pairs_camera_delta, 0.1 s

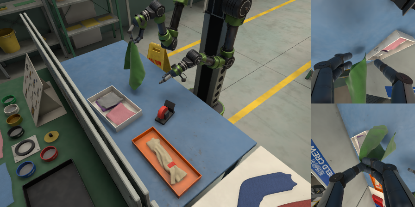R -138 -380 1181, -41 86 31, 78 15 61, 0, tips 0 -2 142, 12 6 145, -12 7 145. L 48 -150 1243, -68 42 60, -40 47 -79, 51, tips 0 35 145, 12 -33 146, -12 -33 146. Base. Camera 944, -3 -69 -72

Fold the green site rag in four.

R: position x=+0 y=+0 z=+0 thumb thumb_x=+0 thumb_y=+8 thumb_z=-4 index index_x=+0 index_y=-9 index_z=-4 middle middle_x=+0 middle_y=-10 middle_z=-5 | L: position x=+0 y=+0 z=+1 thumb thumb_x=+0 thumb_y=+0 thumb_z=+0 index index_x=+0 index_y=+0 index_z=+0 middle middle_x=+0 middle_y=+0 middle_z=+0
